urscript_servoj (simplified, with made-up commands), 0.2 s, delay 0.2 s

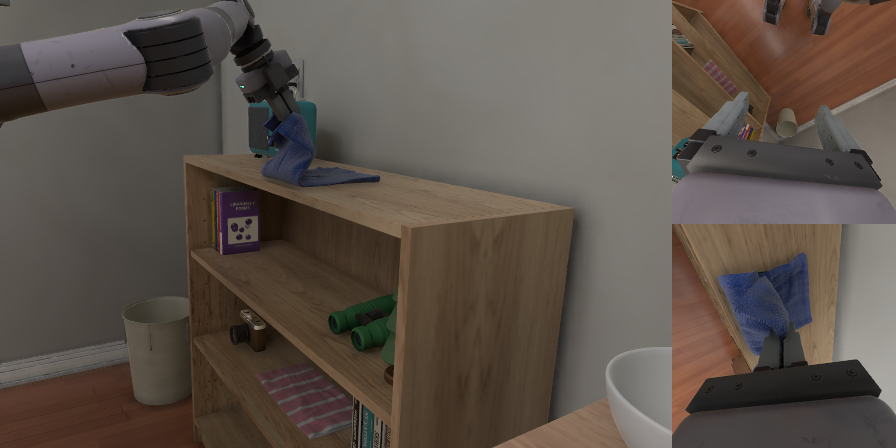R joints 127 72 -110 87 -109 87 -35, 496 -566 1010, 40 -40 -82, 59 -58 57, 8. L joints 156 -15 -123 43 -13 111 -128, 339 -44 1206, 0 0 -100, 0 100 0, 94. Torso joints 257. Camera -437 -872 1037, 95 23 -21, 24 -97 3
right: servoj([2.2235, 1.2614, -1.9209, 1.5118, -1.9046, 1.5229, -0.6113])
right: rq_move(233)
left: servoj([2.7236, -0.2547, -2.1467, 0.7515, -0.2334, 1.9412, -2.2270])
left: rq_move(0)
set_torso([0.257])

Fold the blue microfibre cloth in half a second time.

right: servoj([2.0560, 1.1042, -1.9078, 1.0883, -1.7494, 1.4149, -0.8361])
right: rq_move(234)
left: servoj([2.7244, -0.2528, -2.1465, 0.7556, -0.2328, 1.9394, -2.2260])
